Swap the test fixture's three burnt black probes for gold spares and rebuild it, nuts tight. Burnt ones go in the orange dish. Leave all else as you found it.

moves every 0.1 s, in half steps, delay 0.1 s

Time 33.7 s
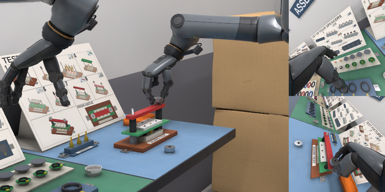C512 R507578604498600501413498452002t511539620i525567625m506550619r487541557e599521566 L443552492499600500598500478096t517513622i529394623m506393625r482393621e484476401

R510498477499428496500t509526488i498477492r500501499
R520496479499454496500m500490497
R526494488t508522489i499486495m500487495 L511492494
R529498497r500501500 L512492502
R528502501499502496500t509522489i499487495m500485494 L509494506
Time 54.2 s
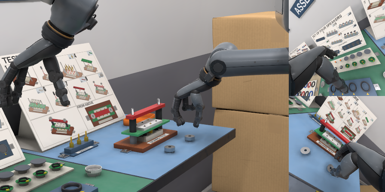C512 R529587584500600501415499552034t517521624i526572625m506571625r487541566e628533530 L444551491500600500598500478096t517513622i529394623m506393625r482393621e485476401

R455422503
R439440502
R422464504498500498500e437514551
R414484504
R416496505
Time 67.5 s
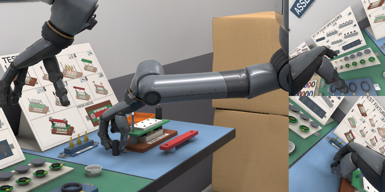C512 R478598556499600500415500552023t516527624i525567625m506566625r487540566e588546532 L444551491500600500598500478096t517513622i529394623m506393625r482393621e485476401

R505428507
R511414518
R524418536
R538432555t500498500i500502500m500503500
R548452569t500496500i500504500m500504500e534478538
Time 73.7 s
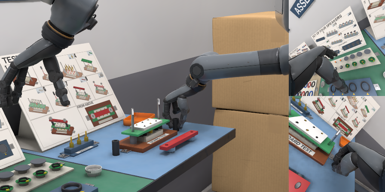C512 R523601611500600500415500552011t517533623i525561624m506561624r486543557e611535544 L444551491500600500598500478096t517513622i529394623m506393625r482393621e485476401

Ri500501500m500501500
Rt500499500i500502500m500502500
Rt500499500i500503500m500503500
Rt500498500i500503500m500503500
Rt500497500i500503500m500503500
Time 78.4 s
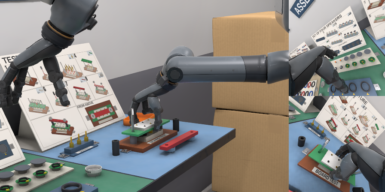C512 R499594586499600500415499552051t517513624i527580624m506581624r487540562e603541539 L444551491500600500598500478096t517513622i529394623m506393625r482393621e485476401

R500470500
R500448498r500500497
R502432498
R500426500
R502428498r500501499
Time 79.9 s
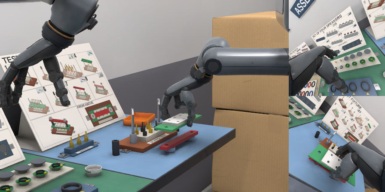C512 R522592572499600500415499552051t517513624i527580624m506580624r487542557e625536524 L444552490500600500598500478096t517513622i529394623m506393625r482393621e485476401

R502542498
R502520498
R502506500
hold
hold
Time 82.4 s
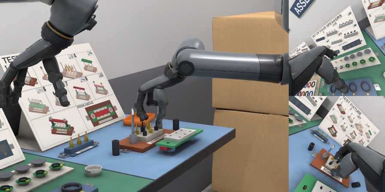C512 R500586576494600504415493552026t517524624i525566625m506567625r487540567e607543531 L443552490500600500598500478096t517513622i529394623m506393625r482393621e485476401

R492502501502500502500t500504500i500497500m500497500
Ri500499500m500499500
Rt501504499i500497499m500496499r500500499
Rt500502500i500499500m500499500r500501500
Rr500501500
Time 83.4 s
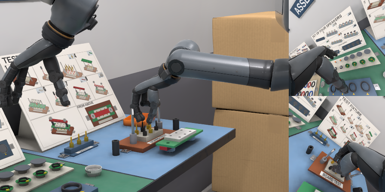C512 R498586577492600504415491552014t517532624i525562624m506562625r487540567e600547520 L444551491500600500598500478096t517513622i529394623m506393625r482393621e485476401

R502500500
hold
hold
hold
R500518500500500498500e503498507
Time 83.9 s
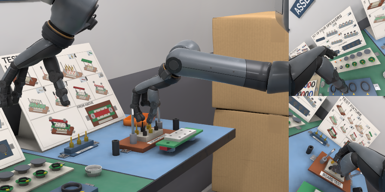C512 R498586577492600505415491552014t517532624i525562624m506562625r487540567e600547519 L444551491500600500598500478096t517513622i529394623m506393625r482393621e485476401

R500538500e511494518
R500544500e516492525
R500540500e514492525
R502524502e508496515
hold
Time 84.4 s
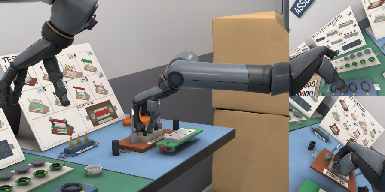C512 R498595577493600505415492552014t517532624i525562624m506562625r487540567e603546524 L444551491500600500598500478096t517513622i529394623m506393625r482393621e485476401

R500500498
Rt500504500i500498500m500497500
Rt500506500i500496500m500495500
Rt500506500i500495500m500495500
Rt500506500i500495500m500494500
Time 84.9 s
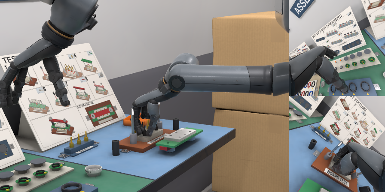C512 R498595577493600505415492552007t517535624i525560625m506559625r487540567e603546524 L444551491500600500598500478096t517513622i529394623m506393625r482393621e485476401

Rt500501500i500495500m500499500
Ri500495500m500500499
Rt500505498i500499499m500497498
Rt501510497i500499499m500495498r500500499
Rt501512496i500498498m500494498r500500497
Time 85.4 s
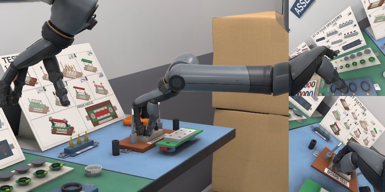C512 R498595577493600505415492552004t516536624i524556625m506557625r487540567e603546524 L444551491500600500598500478096t517513622i529394623m506393625r482393621e485476401

Rt501510497
Ri500496499r500500497
Rm500494498r500500497
hold
Rr500500497
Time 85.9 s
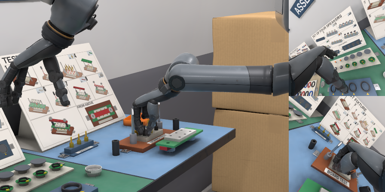C512 R498595577493600505415492552002t517538624i524556625m506557625r487540562e603546524 L444551491500600500598500478096t517513622i529394623m506393625r482393621e485476401

hold
R500496500r500500497
R500482500
R500466502
R499452516502496500500r500501499
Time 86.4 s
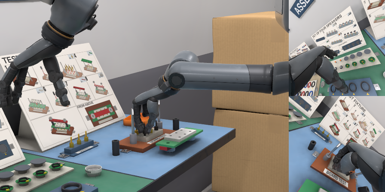C512 R498592577493600505415492552002t517538624i524556625m506557625r487540559e603545525 L444551491500600500598500478096t517513622i529394623m506393625r482393621e485476401

R498446536506492503500
R496452562512486504500
R494466584513482504500r500501499
R493478596515480507500
R492486598517478507500t501510497i500496498m500493497r500501499
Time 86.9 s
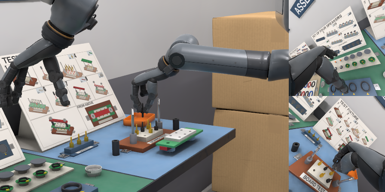C512 R497581595488598514409484539002t517538624i524556625m506557625r487542557e604540540 L444551491500600500598500478096t517513622i529394623m506393625r482393621e485476401

R492492598517478507500t501512497i500495498r500501499
R494496598517478507500t501512496
R494500598517478507500
R493506596515478507500
R494512596515478507500
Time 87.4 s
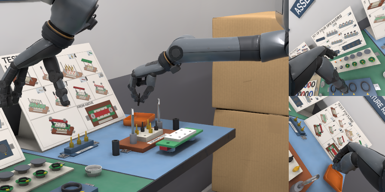C512 R494581622478594525405474515002t517538624i524556624m506557625r486543556e600527560 L444551491500600500598500478096t517513622i529394623m506393625r482393621e485476401

R495518594515480505500e456444560
R498530589515482505500e433468536
R497542579513484504500e411494512
R496550550510488504500e409508497
R497554520e422508491
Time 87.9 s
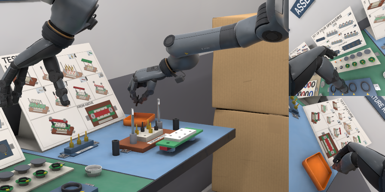C512 R492590645470590532405469497002t517538624i524556624m506557625r486543556e581520568 L444552491500600500598500478096t517513622i529394623m506393625r482393621e485476401

R499550504502498500500e441504490
R500540498t500510497i500496499e450498494
R502524498t500508498i500497499m500494497
hold
hold
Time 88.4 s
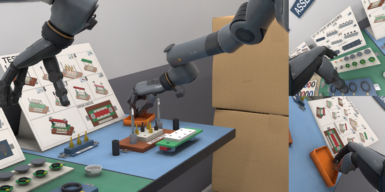C512 R492598645469589533405468496002t517537624i524556624m506557625r486543556e570520567 L444551491500600500598500478096t517513622i529394623m506393625r482393621e485476401

hold
Rt500508498m500495498
Rt500503499i500499500m500498499
Rt500499500i500501500m500501500
Rt500499500m500501500
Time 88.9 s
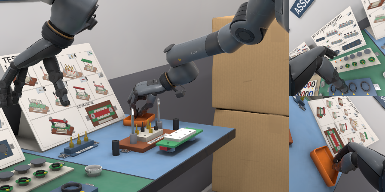C512 R492598645469589533405469496004t517536624i524556625m506557625r486543556e570520567 L444551491500600500598500478096t517513622i529394623m506393625r482393621e485476401

Rt500498500i500502500m500502500
Rt500498500i500503500m500502500
Rt500495500i500505500m500504500
Rt500495499i501506500m500505499r500499505
Ri500503500m500503499
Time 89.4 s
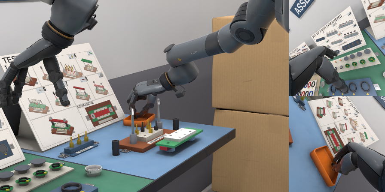C512 R492598645469589533405469496013t516532624i525561624m506562625r487542557e570520567 L444551491500600500598500478096t517513622i529394623m506393625r482393621e485476401

Ri500502500r500500506
Rm500501500r500499505
R505490495t500498500i500503500m500503500r500499505
R512478490
R514462486
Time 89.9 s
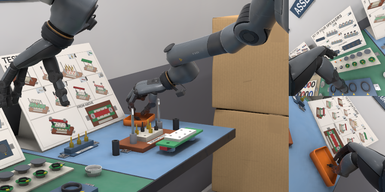C512 R493596644469589533405469496019t516529623i525565624m506565625r487541566e576522567 L443552491500600500598500478096t517513622i529394623m506393625r482393621e485476401

R511450484
R493454468496504497500
R473462451492510497500t500502500i500499500m500498500
R460474437490514496500i500500501m500499500
R455484428488514498500t501506499i500498500m500498499r500500499 L498500498
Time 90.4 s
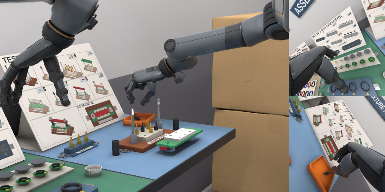C512 R490586634474592530404472503019t516529623i525565625m506565625r487541566e592518569 L444551491500600500598500478096t517513622i529394623m506393625r482393621e485476401

R452490421486516498500t500502500i500497500m500497500r500500501
R452492419485520495500t500502500m500498500r500499500 L500500500
R451492417485522495500t500499501m500500501r500500501
R447496412487522494500t500501500i500499500m500499500
R446500410487520494500t500499500
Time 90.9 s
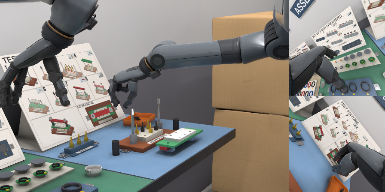C512 R477584610483596521405478524014t517532624i525562625m506563625r487540567e587533556 L444551491500600500598500478096t517513622i529394623m506393625r482393621e485476401

R445500412485520493500m500499500
R447502412485520493500t500499500
R448504410485520493500
R449508413487518494500
R453512417487516494500
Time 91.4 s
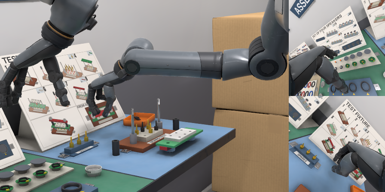C512 R463585585491599510411488544014t517531623i525562625m506562625r487541567e573541541 L444551491500600500598500478096t517513622i529394623m506393625r482393621e485476401

R461516431488514496500
R473518455492510497500
R485518477496506499500
R495510491
R498502498500500500500
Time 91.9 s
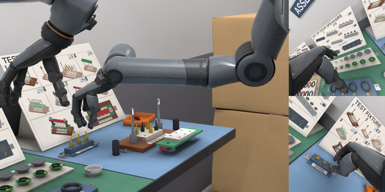C512 R456589574494600504415493552014t517531623i525562625m506562625r487541567e566543535 L443552491500600500598500478096t517513622i529394623m506393625r482393621e485476401

hold
hold
R502518502
R501536504
R500542502
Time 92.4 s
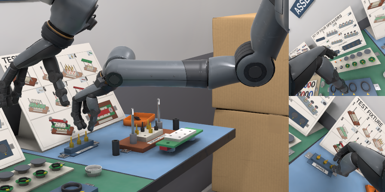C512 R456593575494600504415493552014t517531623i525562625m506562625r487541567e565543534 L444552491500600500598500478096t517513622i529394623m506393625r482393621e485476401

R498538502
R500524500
hold
hold
Rt500502500i500497500m500497500
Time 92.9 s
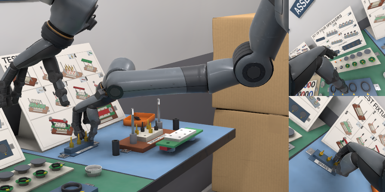C512 R456598575494600504415493552014t517531623i525562625m506562625r487541567e564543534 L444552491500600500598500478096t517513622i529394623m506393625r482393621e485476401

Rt500505500i500495500m500495500
Rm500495500
Rt500505500i499495500m500495500
Rt500504500i499495500m500495500
Rt500499500m500499500
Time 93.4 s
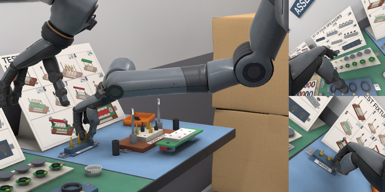C512 R456598575494600504415493552005t517535624i524557625m506557625r487541567e564543534 L444552491500600500598500478096t517513622i529394623m506393625r482393621e485476401

Rt501504499i500498499m500498499r500500499
Rt501509497i500497498m500497497r500500497
Rt501511496m500496497
Rt501508498i500498499m500497499r500500497
Ri500496499m500496499r500500497
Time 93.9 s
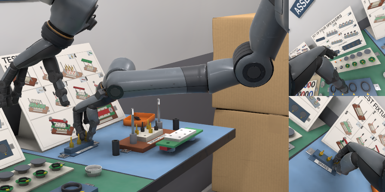C512 R456598575494600504415493552003t517537623i524556625m506556624r487541564e564543534 L444552491500600500598500478096t517513622i529394623m506393625r482393621e485476401

Rr500500497
Rr500500497
hold
Rr500500497
R500496500
R500482500
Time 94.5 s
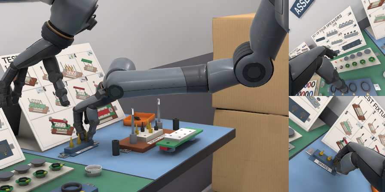C512 R456598575494600504415493552003t517536624i524556625m506556625r487541559e564543534 L444552491500600500598500478096t517513622i529394623m506393625r482393621e485476401

R500464500t501508497r500501499
R504448501
R508434501
R520422501t500507498r500501499
R536418502t500508498m500495498
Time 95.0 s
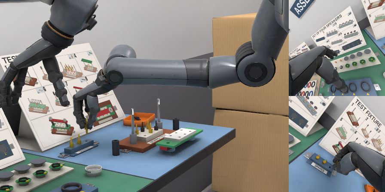C512 R457585575494600504415493552003t517537623i524556625m506556625r487542558e568543536 L443552491500600500598500478096t517513622i529394623m506393625r482393621e485476401

R559432501t501509497i500495498r500501499
R577448502500500500500t501511497m500494497
R588470504
R595486503500500500500
R597498504
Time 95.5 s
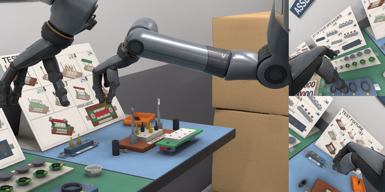C512 R476570576493600505415492552002t516537623i524556625m506556625r486543557e586545535 L444552491500600500598500478096t517513622i529394623m506393625r482393621e485476401

R595508503
R581528503500500500500
R562548502
R536568502 L500500500
R512580502
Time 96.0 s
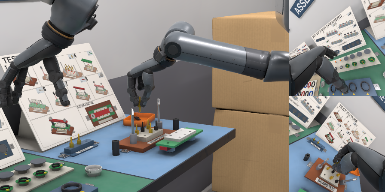C512 R498577577493600505415491552002t517537623i524556625m506556625r486543557e604544529 L444551491500600500598500478096t517513622i529394623m506393625r482393621e485476401

R502568500
R500544500
R500520498
hold
hold
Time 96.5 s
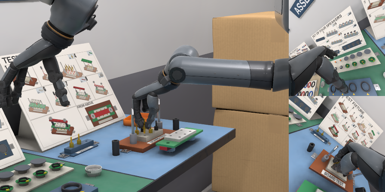C512 R498590577493600505415492552002t517537623i524556625m506556625r486543557e604545527 L444552491500600500598500478096t517513622i529394623m506393625r482393621e485476401

R500500500
Rt501512496i500494498
R502504500t501513496m500494497
R502508498
R502508498m500493497
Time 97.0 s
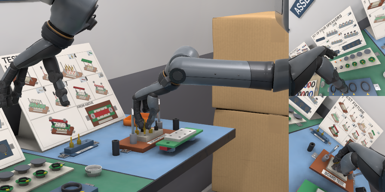C512 R498591577493600505415492552002t516537623i524556625m506556625r486543557e604545526 L444552491500600500598500478096t517513622i529394623m506393625r482393621e485476401

R500504500
R500504500
R500506500
R500508500
R500510500
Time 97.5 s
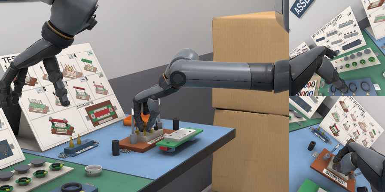C512 R499593577493600505415492552002t516537623i524556625m506556625r486543557e604545526 L444552491500600500598500478096t517513622i529394623m506393625r482393621e485476401

R500510500
R500510500
R500508498
R500504498
R500502500
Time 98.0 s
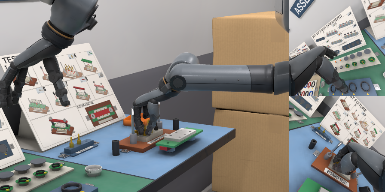C512 R498595577493600505415491552002t516537623i524556625m506556625r486543557e604545525 L444552491500600500598500478096t517513622i529394623m506393625r482393621e485476401

hold
hold
Rt501507498i500496499m500496498
Rt500501500i500499500m500499500
Rt500499500i500501500m500501500
Rt500499500i500502500m500502500
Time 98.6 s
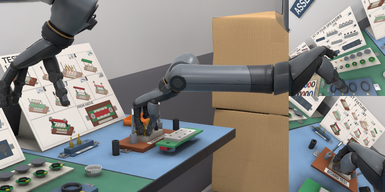C512 R498595577493600505415491552004t516536624i524556625m506557625r486543557e603545525 L444551491500600500598500478096t517513622i529394623m506393625r482393621e485476401

Rt500498500i500502500m500502500
Rt500498500i500503500m500503500
Rt500495500i500505500m500505500r500499503
Rt500497500r500499505
Ri500502500m500502500r500499505
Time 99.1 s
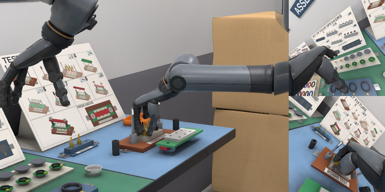C512 R498595577493600505415492552013t516532624i525562625m506562625r487542559e603545525 L444552491500600500598500478096t517513622i529394623m506393625r482393621e485476401

Rr500499506
R500496500r500499505
R500488500r500499504
R500476500
R500462500r500500501
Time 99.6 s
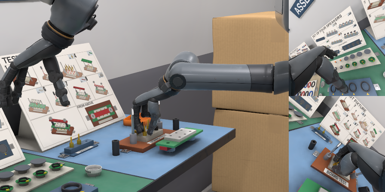C512 R498593577493600505415492552014t516531624i525562625m506562625r487540566e604545526 L444552491500600500598500478096t517513622i529394623m506393625r482393621e485476401

R502454502500498502500
R501456504500492500500
R499464508500484500500
R498474514498474500500
R499482518498468498500
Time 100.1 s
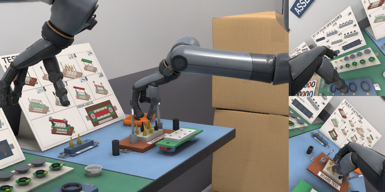C512 R498583578492600503409491541014t516531624i525562625m506562625r487541566e606542534 L444551490500600500598500478096t517513622i529394623m506393625r482393621e485476401

R499488520500466500500
R497494520500464500500
R497498520500464500500
R497500520500464500500
R499502520498464500500
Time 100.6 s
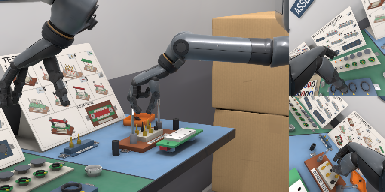C512 R498581584492600501401492508014t516531624i525562625m506562625r487541566e608533550 L444551491500600500598500478096t517513622i529394623m506393625r482393621e485476401

R497506518498466500500
R497510516500470500500
R498514512500476500500
R499518508498484500500
R499518504500492500500
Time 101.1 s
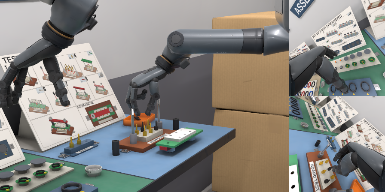C512 R497585587493600498402492483014t516531624i525562625m506562625r487541566e604527559 L444551491500600500598500478096t517513622i529394623m506393625r482393621e485476401

hold
R500502500500500500500
hold
hold
R502518498
R502536498500498498500
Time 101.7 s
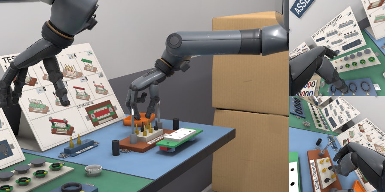C512 R497586588492600499402492482014t516531624i525562625m506562625r487541566e603527559 L444551491500600500598500478096t517513622i529394623m506393625r482393621e485476401

R502544498
R502540500
R502524500
hold
hold
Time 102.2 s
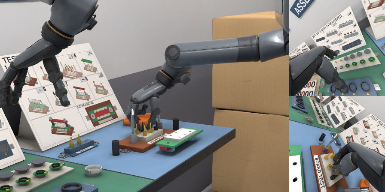C512 R497595588493600499402493481014t516531624i525562625m506562625r487541566e601529557 L444552491500600500598500478096t517513622i529394623m506393625r482393621e485476401

Rt501504500i500496500m500496500
Rt501506500i499494500m500494500
Rt500506500m500494500
Rt500506500i499494500m500494500
Rt500502499i500498499m500498499
